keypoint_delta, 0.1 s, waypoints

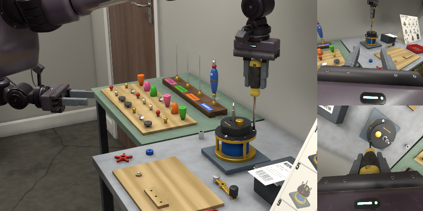R 241 463 1333, 0 100 -1, -86 0 51, 33. L -228 531 1443, 98 -1 -20, -20 0 -98, 49. Base. Camera 693, -1 36 93, 100 4 0

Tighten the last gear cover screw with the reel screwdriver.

R501499500472500516528500482 L500500500500500500500500500 B500499501
